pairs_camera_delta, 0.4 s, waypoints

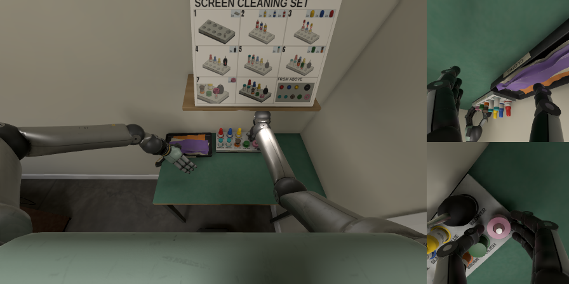R 254 5 897, 11 52 85, 74 53 -42, 47, tips 0 -34 144, 23 30 147, 0 30 146, -23 34 146. L -149 84 788, 39 33 86, -52 -69 50, 126, tips 0 75 145, 23 -74 147, 0 -74 147, -23 -74 147. Base. Head 0 54. Camera 784, 0 -58 -81

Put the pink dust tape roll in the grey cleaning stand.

R: position x=+0 y=-14 z=-20 rotation rx=+0.6 ry=-0.4 rz=+0.3 grip=+4 thumb thumb_x=+0 thumb_y=-2 thumb_z=+1 index index_x=+0 index_y=+3 index_z=+0 middle middle_x=+0 middle_y=+3 middle_z=+0 ring ring_x=+0 ring_y=-1 ring_z=+0 | L: position x=+0 y=-1 z=+0 rotation rx=+0.3 ry=-0.2 rz=+0.2 thumb thumb_x=+0 thumb_y=+0 thumb_z=+0 index index_x=+0 index_y=+0 index_z=+0 middle middle_x=+0 middle_y=+1 middle_z=+0 ring ring_x=+0 ring_y=+0 ring_z=+0 | base forward=+0 left=+0 turn_left=+0.0
